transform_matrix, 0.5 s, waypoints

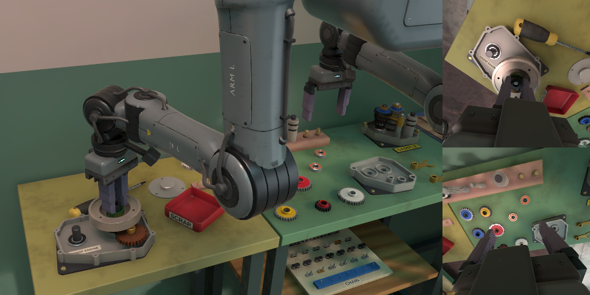R 428 -221 156, 0 0 -100, 0 -100 0, 94. L 319 350 89, 0 0 -100, 54 -84 0, 23. Base. Camera -480 511 682, 78 -38 -50, -41 -91 5
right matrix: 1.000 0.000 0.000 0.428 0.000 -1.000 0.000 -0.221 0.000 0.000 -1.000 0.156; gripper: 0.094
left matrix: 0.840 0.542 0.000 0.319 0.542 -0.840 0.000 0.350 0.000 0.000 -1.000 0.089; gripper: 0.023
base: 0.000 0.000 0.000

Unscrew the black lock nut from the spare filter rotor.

right matrix: 1.000 -0.001 0.001 0.428 -0.001 -1.000 0.001 -0.221 0.001 -0.001 -1.000 0.156
left matrix: -0.093 0.996 -0.001 0.321 0.996 0.093 0.000 0.350 0.000 -0.001 -1.000 0.090; gripper: 0.000
base: 0.000 0.001 0.000
